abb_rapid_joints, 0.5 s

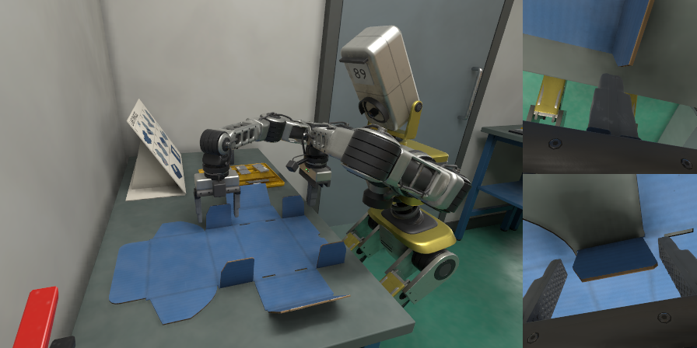R joints 102 1 -97 47 -76 94 -44, 554 -12 845, -1 0 -100, -100 0 1, 90. L joints 115 13 -94 119 113 -80 104, 269 -13 845, 0 0 -100, 0 -100 0, 0. Torso joints 219. Base. Camera 661 690 1269, -29 -87 -39, -95 30 3
T_ROB_R: MoveAbsJ [102.1,0.6,-96.9,47.1,-76.4,93.5,-44.0], vmax, fine, tool0;
T_ROB_R: g_MoveTo 90.1;
T_ROB_L: MoveAbsJ [115.4,12.9,-94.1,119.2,112.7,-79.7,103.5], vmax, fine, tool0;
T_ROB_L: g_MoveTo 0.0;
Set_torso [218.6];
Set_base [0.0,0.0,0.0];

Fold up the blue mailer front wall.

T_ROB_R: MoveAbsJ [103.5,4.2,-96.2,55.2,-75.8,93.6,-39.5], vmax, fine, tool0;
T_ROB_L: MoveAbsJ [115.4,13.1,-94.1,115.2,112.2,-81.6,99.7], vmax, fine, tool0;
Set_base [0.2,0.0,0.0];
